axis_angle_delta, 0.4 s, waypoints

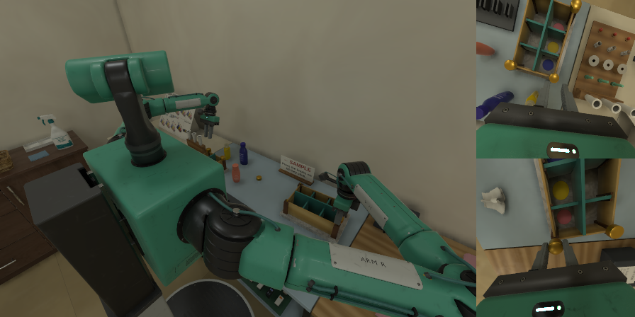R 522 -325 127, 0 1 -100, 100 10 0, 29. L 560 469 184, -31 -3 -95, -9 100 0, 24. Base. Camera -91 -458 772, 57 60 -56, 70 -71 -6

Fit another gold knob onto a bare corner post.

right position: -0.1 0.2 0.0; rotation: -0.99 -0.14 -0.05 0.4; gripper: 1.9
left position: 0.0 0.1 -0.1; rotation: 0.93 0.25 0.28 0.2
base: 0.0 0.0 0.0
